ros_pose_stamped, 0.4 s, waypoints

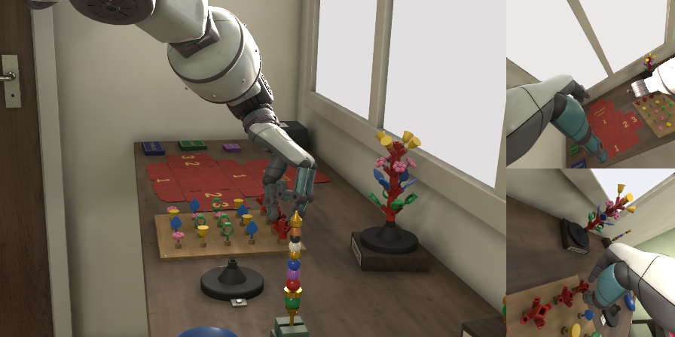R 808 -114 61, -21 -28 -94, 61 -79 10, 11, tips 21 36 153, 23 81 155, 9 54 93. L 611 252 537, 0 0 -100, -100 0 0, 119, tips 22 14 152, 30 -130 154, 6 -130 154. Camera 481 -1182 463, 23 93 -27, 97 -24 2
right_pose: {position: {x: 0.8075, y: -0.1137, z: 0.0613}, orientation: {x: 0.934, y: 0.310, z: -0.146, w: 0.101}}
right_gripper: {position: 0.0115}
right_thumb: {thumb_x: 0.0212, thumb_y: 0.0355, thumb_z: 0.1533}
right_index: {index_x: 0.0230, index_y: 0.0807, index_z: 0.1548}
right_middle: {middle_x: 0.0088, middle_y: 0.0540, middle_z: 0.0931}
left_pose: {position: {x: 0.6106, y: 0.2515, z: 0.5372}, orientation: {x: 0.707, y: -0.707, z: 0.001, w: 0.000}}
left_gripper: {position: 0.1190}
left_thumb: {thumb_x: 0.0215, thumb_y: 0.0136, thumb_z: 0.1519}
left_index: {index_x: 0.0299, index_y: -0.1296, index_z: 0.1536}
left_middle: {middle_x: 0.0058, middle_y: -0.1301, middle_z: 0.1545}

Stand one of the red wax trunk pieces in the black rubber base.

right_pose: {position: {x: 0.8085, y: -0.1138, z: 0.0545}, orientation: {x: 0.934, y: 0.310, z: -0.144, w: 0.101}}
right_gripper: {position: 0.0118}
right_thumb: {thumb_x: 0.0208, thumb_y: 0.0351, thumb_z: 0.1536}
right_index: {index_x: 0.0229, index_y: 0.0811, index_z: 0.1548}
right_middle: {middle_x: 0.0087, middle_y: 0.0540, middle_z: 0.0931}
left_pose: {position: {x: 0.6108, y: 0.2513, z: 0.5373}, orientation: {x: 0.707, y: -0.707, z: 0.001, w: 0.001}}
